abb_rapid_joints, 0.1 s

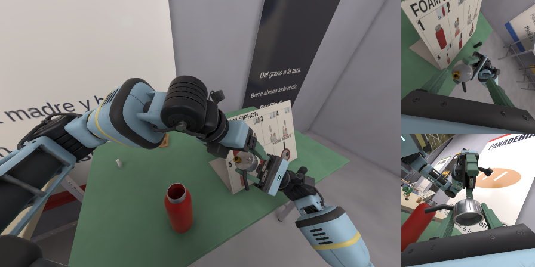R joints 53 24 -29 94 -33 61 -136, 485 -54 223, -6 88 47, 68 -31 66, 58. L joints 113 26 -68 118 -107 73 71, 467 -36 274, 35 -58 -74, -44 -80 41, 90. Torso joints 404. Base. Head 12 37. Camera 200 18 523, 78 17 -60, 21 -98 0
T_ROB_R: MoveAbsJ [53.3,23.6,-29.4,93.6,-32.6,60.7,-136.5], vmax, fine, tool0;
T_ROB_R: g_MoveTo 58.4;
T_ROB_L: MoveAbsJ [112.6,26.4,-68.4,118.2,-107.0,72.9,70.7], vmax, fine, tool0;
T_ROB_L: g_MoveTo 89.6;
Set_torso [404.1];
Set_base [0.0,0.0,0.0];
Set_head [12.1,37.1];

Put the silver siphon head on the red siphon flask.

T_ROB_R: MoveAbsJ [52.7,22.9,-28.7,92.3,-29.7,62.4,-134.9], vmax, fine, tool0;
T_ROB_R: g_MoveTo 49.8;
T_ROB_L: MoveAbsJ [112.6,26.4,-68.5,118.2,-107.1,72.8,70.6], vmax, fine, tool0;
Set_base [0.2,-0.2,0.0];
Set_head [11.9,37.1];
